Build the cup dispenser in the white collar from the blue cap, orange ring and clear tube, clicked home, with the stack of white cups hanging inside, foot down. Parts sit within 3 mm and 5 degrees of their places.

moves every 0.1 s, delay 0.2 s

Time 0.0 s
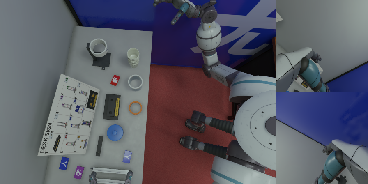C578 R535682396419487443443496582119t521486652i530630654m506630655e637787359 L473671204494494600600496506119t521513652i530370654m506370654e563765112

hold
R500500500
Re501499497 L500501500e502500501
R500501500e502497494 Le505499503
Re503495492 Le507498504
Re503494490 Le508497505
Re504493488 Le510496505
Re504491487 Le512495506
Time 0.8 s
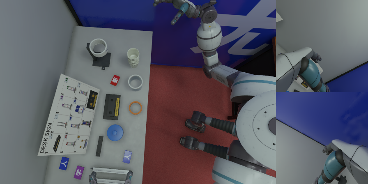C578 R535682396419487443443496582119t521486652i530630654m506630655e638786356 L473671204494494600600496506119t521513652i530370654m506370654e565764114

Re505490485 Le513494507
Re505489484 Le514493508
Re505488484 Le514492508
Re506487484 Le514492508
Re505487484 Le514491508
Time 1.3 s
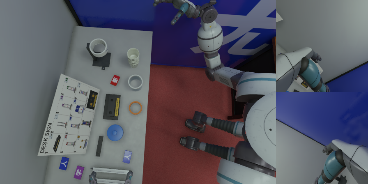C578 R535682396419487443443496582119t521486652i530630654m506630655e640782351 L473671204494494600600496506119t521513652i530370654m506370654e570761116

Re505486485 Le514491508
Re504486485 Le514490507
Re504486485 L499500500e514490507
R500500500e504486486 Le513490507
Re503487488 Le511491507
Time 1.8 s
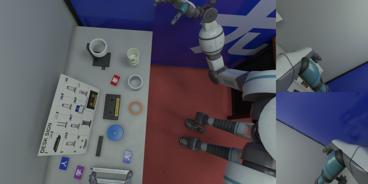C578 R535682396419487443443496582119t521486652i530630654m506630655e643774341 L473671204494494600600496506119t521513652i530370654m506370654e579756121

R500500500e503489490 Le510492506
R500499500e502491492 L500499500e507493504
Re501493495 Le505494503
R500499500 L500499500
hold
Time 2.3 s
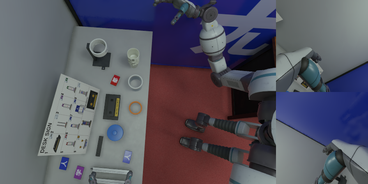C578 R535682396419487443443496582119t521486652i530630654m506630655e644768336 L473671204494494600600496506119t521513652i530370654m506370654e583752124

hold
L503507507498500500500t500497501i500503501m500503500
L506517514496499501500t500496501i500505501m500505500
L510529523494498501500t500496501m500505500
L512535528493497501500t500496501i500503501m500502500
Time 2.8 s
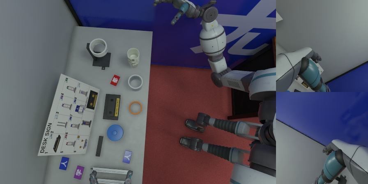C578 R535682396419487443443497582119t521486652i530630654m506630655e644768336 L474675206494497600600496506117t522511653i530374655m506373654e585753124

L514540531492497501500t500489502i500507501m500504500
L514541532491497502500t500499500i500501500m500501500e523512516
L514542532491498502500i500498499e523513518
L513541532491498501500t500505499e521513520
L513542532491497501500
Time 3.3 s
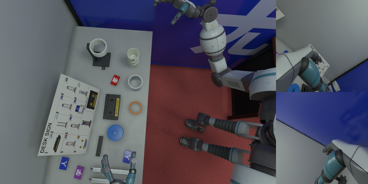C578 R535682396419487443443496582119t521486652i530630654m506630655e644768336 L481695222489510599599500512108t522506654i530377655m506376654e597759131

L514540532491497501500
L514541532491497501500
L514541532490498501500
L513542533490498501500
L513541533491497501500
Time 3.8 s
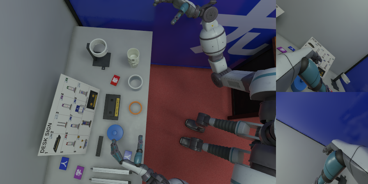C578 R535682396419487443443497582119t521486652i530630654m506630655e644768336 L488717238483526595599504516111t521508653i530376655m506376654e608766144

L514542532491497501500
L514541532491497501500
L513541533491497501500e522506525
L513542533491497501500e517503515
L513542531491498501500e510500503
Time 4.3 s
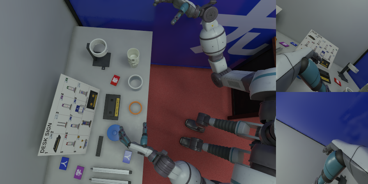C578 R535682396419487443443497582119t521486652i530630654m506630655e644768336 L494739254478540589598509520111t521508653i530376655m506376654e621772160

L512539529492498501500e504500499
L510531524493498501500e503500502
L508523518495499501500e503501504
L505512510497499500500e501500502
Le499500499
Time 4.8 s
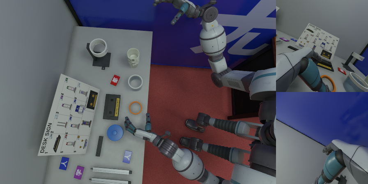C578 R535682396419487443443496582119t521486652i530630654m506630655e644768336 L500757268474550582597514522111t521508653i530376655m506376654e625772162

hold
hold
hold
L497509508e496501502
L494519517e489501501
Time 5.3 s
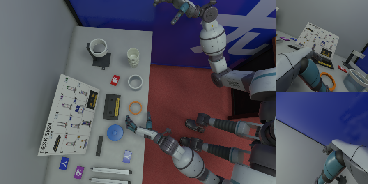C578 R535682396419487443443497582119t521486652i530630654m506630655e644768336 L500758268474552582596514522111t521508653i530376655m506376654e625772162

L491524526e483503506
L490522529t500499500i500501500m500502500e480504509
L491518527t500495500i500505500m500505500e483504512
L493513521t500492500i500508500m500508500e486503509
L497507512t500490500i500510500m500510500
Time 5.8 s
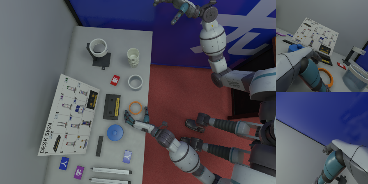C578 R535682396419487443443497582119t521486652i530630654m506630655e644768336 L496768280474552582597514522107t522506654i530378655m506378654e617773165

Lt498489500i500510500m500511500
Lt496488500i500510500m500511500
Lt496489500i500510500m500511500
Lt497500500i500499500m499500500
Lt497496500i500499500m499501500
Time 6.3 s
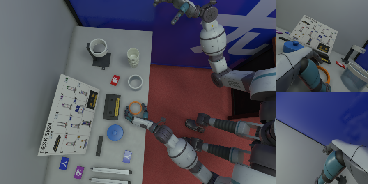C578 R535682396419487443443496582119t521486652i530630654m506630655e644768336 L495769283474551582597513522082t525494654i530393655m506391655e615774167

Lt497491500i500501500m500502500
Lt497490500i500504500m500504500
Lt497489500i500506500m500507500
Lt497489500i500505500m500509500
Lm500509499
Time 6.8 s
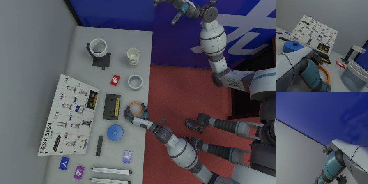C578 R535682396419487443443496582119t521486652i530630654m506630655e644768336 L496769283474551582597514522078t525492654i530397655m506389655e615774167

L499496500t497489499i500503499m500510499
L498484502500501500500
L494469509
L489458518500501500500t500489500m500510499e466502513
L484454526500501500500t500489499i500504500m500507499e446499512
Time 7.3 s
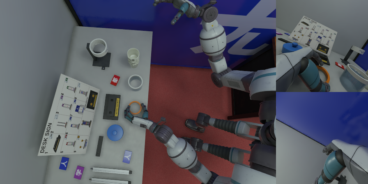C578 R535682396419487443443497582119t521486652i530630654m506630655e644768336 L495766284474551582597514522071t523489653i530402654m506392655e614774167

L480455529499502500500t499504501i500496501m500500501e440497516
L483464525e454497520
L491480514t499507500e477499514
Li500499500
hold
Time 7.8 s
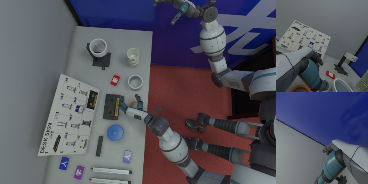C578 R534682396419487443443497582119t521486652i530630654m506630655e644768335 L487745297476552582597514520065t521485654i530399655m506399655e590773177

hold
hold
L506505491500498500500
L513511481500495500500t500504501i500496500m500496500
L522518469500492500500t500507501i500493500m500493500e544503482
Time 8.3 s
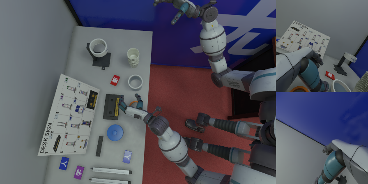C578 R535682396419487443443497582119t521486652i530630654m506630655e644768336 L487745295475552582597514520066t521485653i530399655m506399655e591774176

L526521462500490500500t500510500i500490500m500490500e547499472
L528523459500489500500t500510500i500490500m500489500e554497472
L526523461501489500500t500511500i500489500m500489500e560496482
L522520468500491500500t500511500i500489500m500489500e554495489
L516514477500493501500t501509500i500491500m500491500e535494488
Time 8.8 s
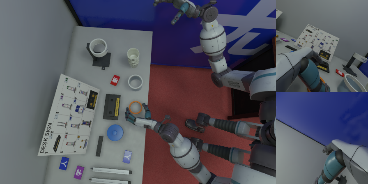C578 R535682396419487443443496582119t521486652i530630654m506630655e644768336 L499756277462552577592513536094t521499654i530385655m506385655e616773165

L508507487
hold
hold
hold
hold
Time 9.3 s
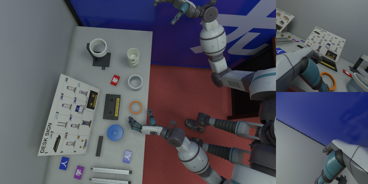C578 R535682396419487443443496582119t521486652i530630654m506630655e644768336 L503759270457551575590514542112t522508654i530376655m506376655e626772161

L495507509
L490515518500499499500e485504511
L486521526e475505510
L484522526m500501500e471504508
L486520523t500497500i500504500m500504500e478504511
L490515518t500493500i500507500m500508500
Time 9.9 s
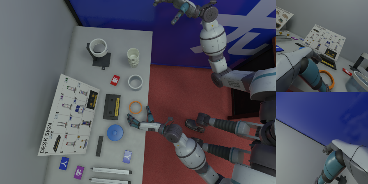C578 R535682396419487443443497582119t521486652i530630654m506630655e644768336 L499765278457552574590513542112t522508654i530376655m506376655e618773166

L495508510t499491499i500509499m500510499
Lt496490499i500509499m500510499
Lt495489500i500510500m499511500
L500503500t495488500i500510500m499512500
Lt495488500i500505500m499512500
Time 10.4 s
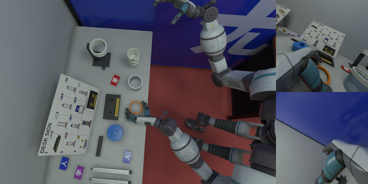C578 R535682396419487443443496582119t521486652i530630654m506630655e644768336 L496770284457551575590513542091t526499653i530388654m507386654e614774169

Lt496500500i500504500m499500500
Lt496499500i500501500m499501500
Lt496494500i500504500m499503500
Lt496489500i500506500m499505500
Lt497488500i500506500
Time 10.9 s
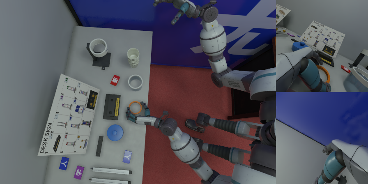C578 R535682396419487443443496582119t521486652i530630654m506630655e644768336 L496770284457551574590514542079t525492653i530397655m507389654e614774169

Lt497488500i500505500m499508500
L499497500i500504500
L498486501t496488499
L496470505500501499500t497488499m500510499e482501503
L494456509500502500500e470501507
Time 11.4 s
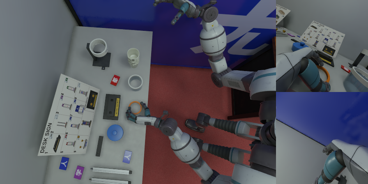C578 R535682396419487443443497582119t521486652i530630654m506630655e644768336 L495768284457552574590513542072t523489654i530405655m505388655e614774170

L491449514500503500500t500490500i500501500m501512499e462501512
L488448517500504500500e454499516
L487448520500504500500e442494513
L486449521499504500500e436490512
L484451523499504500500e440489519
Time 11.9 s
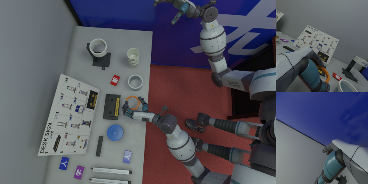C578 R535682396419487443443496582119t521486652i530630654m506630655e644768336 L491743292461551576592513538072t523490653i530406655m506388655e593774176

L482454527500505500500e444487526
L479459532500505500500e436480522
L476464535500505500500e438477523
L473470538500506500500e439473521
L472476542500506499500e444471522
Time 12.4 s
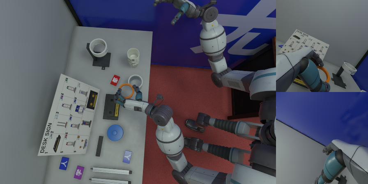C578 R535682396419487443443496582119t521486652i530630654m506630655e644768336 L481721306466552579594514531072t523490654i530406655m506389655e562766187

L470481544500505500500e450470524
L470487546500505500500e453467521
L469492547500505500500e457467520
L468495546500504500500e457463518
L468499547500504500500e466468523
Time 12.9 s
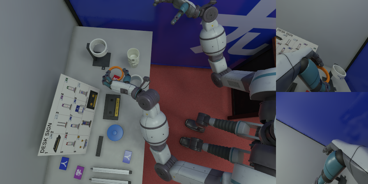C578 R535682396419487443443496582119t521486652i530630654m506630655e644768336 L466712329474552581597513522072t523490654i530406655m506389655e537750198

L467501546501504500500e476473529
L468503547501505500500t500488500m500510499e485478534
L469503547501505500500e488478536
L469505547500504500500e489478537
L470509545500504500500e491478537
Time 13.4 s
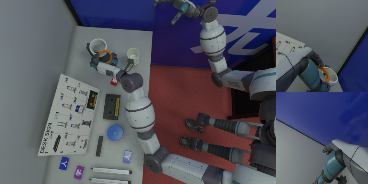C578 R535682396419487443443497582119t521486652i530630654m506630655e644768335 L450712353481552583598513514072t524489654i530406655m505388655e524735213

L474512538501503501500e495481531
L481514528501503501500e498487522
L489513516
hold
L500503501
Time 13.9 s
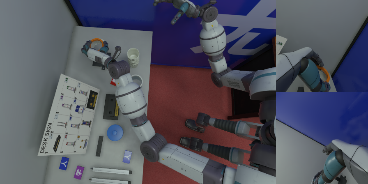C578 R535682396419487443443497582119t521486652i530630654m506630655e644768336 L439717371486552584599513508071t524489654i530406655m505388655e521727227

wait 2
L500501500
hold
L500501500
L500501500
hold
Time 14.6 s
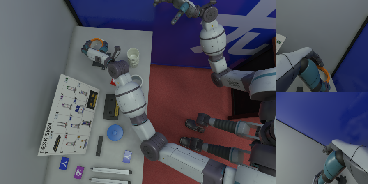C578 R535682396419487443443496582119t521486652i530630654m506630655e644768336 L439718371486552584599513509071t524489654i530406655m505388655e521727228

hold
L502500500
L505500500500500501500
L505501500
L504503501501500501500
L502504501
